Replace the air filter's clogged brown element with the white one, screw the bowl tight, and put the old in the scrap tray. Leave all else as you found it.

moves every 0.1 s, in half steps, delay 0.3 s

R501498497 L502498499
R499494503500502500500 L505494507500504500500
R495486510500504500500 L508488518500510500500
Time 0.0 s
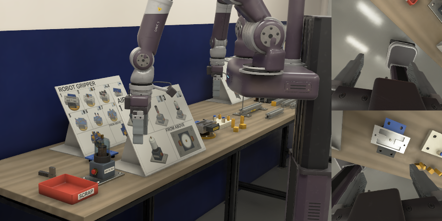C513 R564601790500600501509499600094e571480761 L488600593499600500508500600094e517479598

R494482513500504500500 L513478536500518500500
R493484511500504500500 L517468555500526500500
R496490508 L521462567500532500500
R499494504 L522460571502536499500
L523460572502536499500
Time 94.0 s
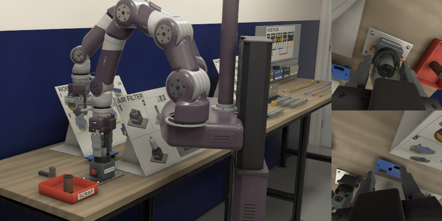C513 R427609699500600501503499600054e479506697 L454629649501600500461500408062e480510631

L501498497498392501500
L502498499501390502500
L502498499501390502500
L502498499498390501500
L502500499498390501500
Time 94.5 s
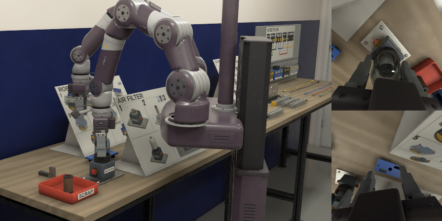C513 R427609699500600501503499600054e479506697 L453629649501600500517500401062e479510631

L502500499500392500500
L502498499500392500500
L502498499500390500500
L502498499500388500500
L501498497498388501500
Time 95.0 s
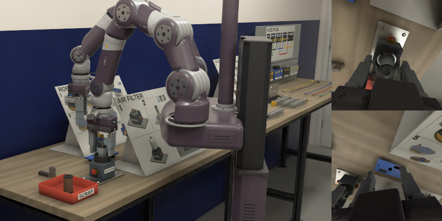C513 R427609699500600501503499600054e479506697 L453629649500600501597500474062e480510631

L501498497498390501500
L502500499500392500500
L502500499500390500500
L502498499500392500500
L502498499501402502500
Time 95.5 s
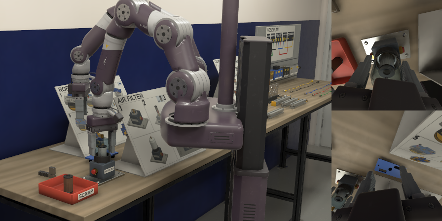C513 R427609699500600501503499600054e479506697 L453629649499600500577500563062e480510631

L502498499499426503482
L502498499500494500500
L502498499500566500500
L502498499500598500500
L502498499500606500500
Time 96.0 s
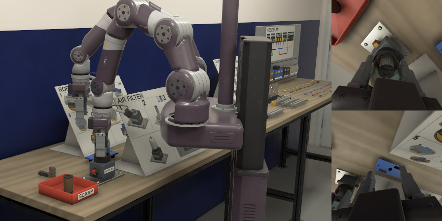C513 R427609699500600501503499600054e479506697 L453629649499600500496500600053e480510631

L502498499500606500500
L502498499502606499500
L502498499501606497500
L502498499501604497500
L502498499501604497500
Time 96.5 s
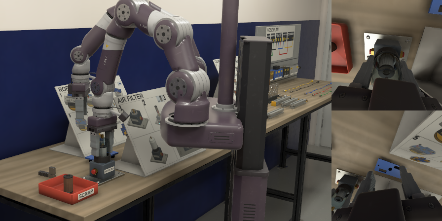C513 R427609699500600501503499600054e479506697 L453629649499600500570501571053e480510631

L501498497501604497500
L501498497499602498500
L501498497499596498500
L501498497499584498500
L501498497499568498500
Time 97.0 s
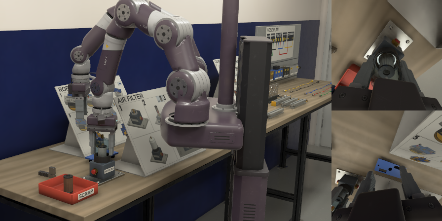C513 R427609699500600501503499600054e479506697 L453630649499600501598501479053e480510631

L501498497499540498500
hold
hold
L501498497499544498500
L501498497499578498500
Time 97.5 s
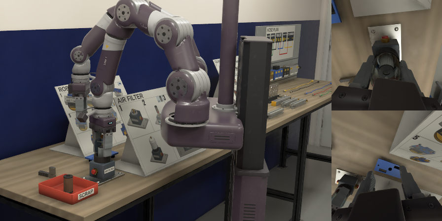C513 R427609699500600501503499600054e479506697 L453630649500600501562501422053e480510631

L501498497499558498500
hold
L499498498
hold
L502498499500500500490
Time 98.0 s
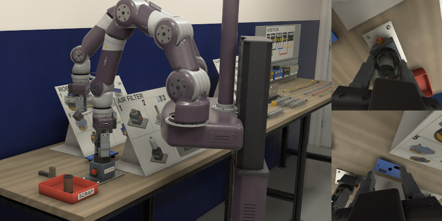C513 R427609699500600501503499600054e479506697 L454630649500600501534501406053e480510631

hold
hold
hold
L502498499500500500528
hold
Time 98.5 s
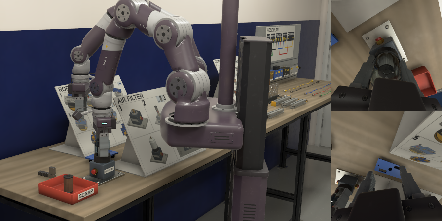C513 R427609699500600501503499600054e479506697 L453630649501600501529500404052e479510631

hold
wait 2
L501484497500502500500
L501466497
L502442499500502500500
L502420499
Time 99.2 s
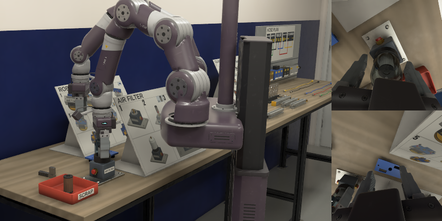C513 R427609699500600501503499600054e479506697 L453629649501600501529500404080e480509630

L507410495
L514404491
L524412485
L536426477
L536446477
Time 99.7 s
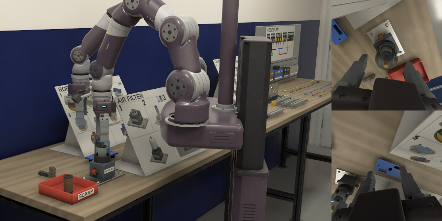C513 R427609699500600501503499600054e479506697 L454610648500600501528501404080e491497623

L526464483
L514480491
hold
hold
hold
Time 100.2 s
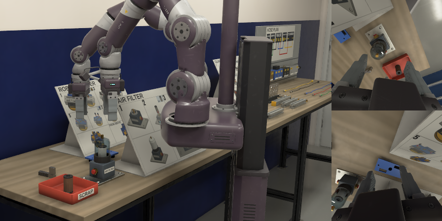C513 R427609699500600501503499600054e479506697 L461595643500600501528501404080e503489615

L504498499
hold
L504498499
hold
hold
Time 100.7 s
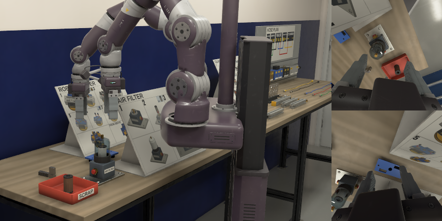C513 R427609699500600501503499600054e479506697 L461595643501600501528500404080e503489615

hold
hold
hold
hold
hold
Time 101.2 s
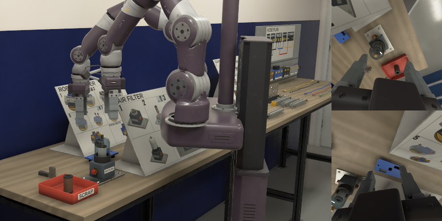C513 R427609699500600501503499600054e479506697 L462594643501600501528500404080e503489615

hold
hold
hold
hold
hold
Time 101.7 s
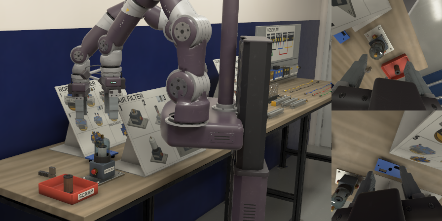C513 R427609699500600501503499600054e479506697 L462594643501600501528500404080e503489615

done
